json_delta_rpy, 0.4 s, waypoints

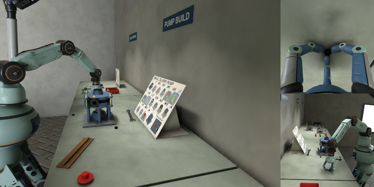R 454 434 851, 0 1 -100, 53 85 1, 26, tips 0 -22 132, 18 10 132, -18 10 132. Base. Camera 412 -1108 1258, 27 94 -22, 96 -27 1

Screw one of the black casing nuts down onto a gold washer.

{"arm": {"position": {"x": 0.3, "y": -0.1, "z": -1.5}, "grip": 0.20, "thumb": {"thumb_x": 0.0, "thumb_y": -0.6, "thumb_z": 0.4}, "index": {"index_x": 1.2, "index_y": 0.5, "index_z": 0.7}, "middle": {"middle_x": -1.1, "middle_y": 0.5, "middle_z": 0.7}}, "base": {"forward": 0.0, "left": 0.2, "turn_left": 0.0}}
